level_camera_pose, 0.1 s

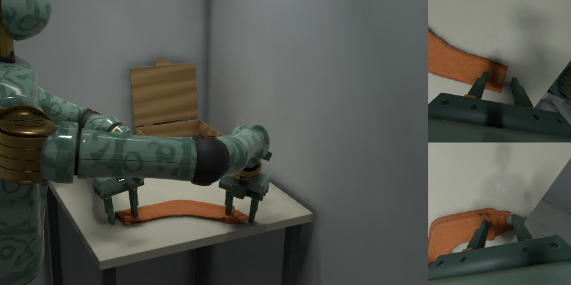R 84 705 1379, -5 98 21, 92 13 -37, 50. L -200 707 1355, 9 99 6, -84 11 -54, 50. Base. Camera 723, 1 35 94, 100 -3 0
R521676595495598521592513463050 L450677589509599506416511446050 B500500500

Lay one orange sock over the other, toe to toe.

R521677595496598521592512463035 L450677589509599506416511446035
